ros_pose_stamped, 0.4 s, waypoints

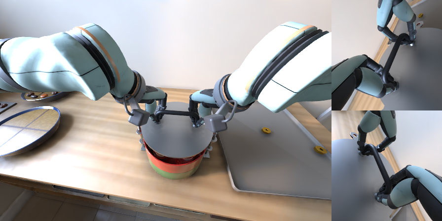R 426 -59 181, 0 0 -100, 89 45 0, 3, tips 13 30 104, 17 46 105, 4 46 106. L 432 48 180, 1 0 -100, -83 55 -1, 4, tips 13 -30 104, 16 -48 106, 4 -46 105. Base. Head 4 29. Camera 216 6 413, 72 6 -69, 7 -100 -2
right_pose: {position: {x: 0.4257, y: -0.0595, z: 0.1805}, orientation: {x: 0.526, y: 0.851, z: 0.001, w: 0.001}}
right_gripper: {position: 0.0035}
right_thumb: {thumb_x: 0.0128, thumb_y: 0.0296, thumb_z: 0.1041}
right_index: {index_x: 0.0172, index_y: 0.0458, index_z: 0.1052}
right_middle: {middle_x: 0.0038, middle_y: 0.0456, middle_z: 0.1057}
left_pose: {position: {x: 0.4321, y: 0.0478, z: 0.1804}, orientation: {x: -0.473, y: 0.881, z: -0.003, w: 0.002}}
left_gripper: {position: 0.0037}
left_thumb: {thumb_x: 0.0131, thumb_y: -0.0303, thumb_z: 0.1043}
left_index: {index_x: 0.0163, index_y: -0.0477, index_z: 0.1059}
left_middle: {middle_x: 0.0038, middle_y: -0.0455, middle_z: 0.1052}
base: {forward: 0.0000, left: 0.0000, turn_left: 0.000}
head: {pan: 0.068, tilt: 0.504}

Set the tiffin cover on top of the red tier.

right_pose: {position: {x: 0.4235, y: -0.0595, z: 0.1754}, orientation: {x: 0.527, y: 0.850, z: -0.002, w: 0.000}}
right_gripper: {position: 0.0000}
right_thumb: {thumb_x: 0.0140, thumb_y: 0.0491, thumb_z: 0.0962}
right_index: {index_x: 0.0165, index_y: 0.0327, index_z: 0.0994}
right_middle: {middle_x: 0.0041, middle_y: 0.0383, middle_z: 0.1023}
left_pose: {position: {x: 0.4313, y: 0.0485, z: 0.1758}, orientation: {x: -0.472, y: 0.881, z: -0.001, w: 0.000}}
left_gripper: {position: 0.0000}
left_thumb: {thumb_x: 0.0150, thumb_y: -0.0501, thumb_z: 0.0962}
left_index: {index_x: 0.0164, index_y: -0.0325, index_z: 0.0997}
left_middle: {middle_x: 0.0041, middle_y: -0.0394, middle_z: 0.1020}
base: {forward: 0.0001, left: 0.0000, turn_left: 0.000}
head: {pan: 0.068, tilt: 0.506}
